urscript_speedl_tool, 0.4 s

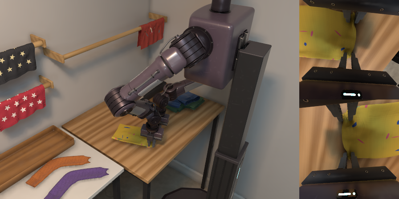R 67 1008 1223, -6 100 -2, -96 -5 27, 12. L 37 1007 1118, -1 99 15, 96 5 -28, 13. Base. Camera 1822, 1 54 84, 100 -3 0

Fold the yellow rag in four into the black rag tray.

speedl(in_tool([0.000, 0.007, 0.000, 0.00, 0.00, 0.00]), a=5) # right
rq_move(241) # right
speedl(in_tool([-0.002, -0.006, 0.001, 0.00, -0.01, -0.01]), a=5) # left
rq_move(241) # left
set_base([0.000, 0.000, 0.000])
